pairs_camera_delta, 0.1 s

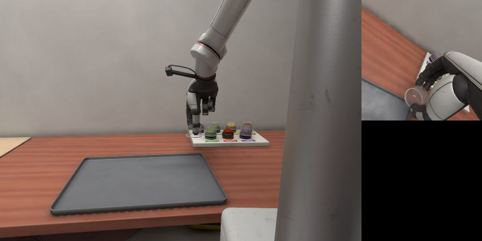R 50 22 892, 0 97 24, -5 -24 97, 42, tips 21 35 176, 34 98 178, 8 97 178, -14 60 82, -31 58 74. Base. Camera 1143, 0 -97 -22

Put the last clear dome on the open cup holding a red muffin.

position x=+35 y=-11 z=+40 rotation rx=+0.5 ry=+0.2 rz=-0.2 grip=-15 thumb thumb_x=+0 thumb_y=+4 thumb_z=+0 index index_x=-1 index_y=-2 index_z=-1 middle middle_x=+0 middle_y=-2 middle_z=+0 ring ring_x=+0 ring_y=+0 ring_z=+0 little little_x=+1 little_y=+0 little_z=+0 | base forward=+0 left=+0 turn_left=+0.0
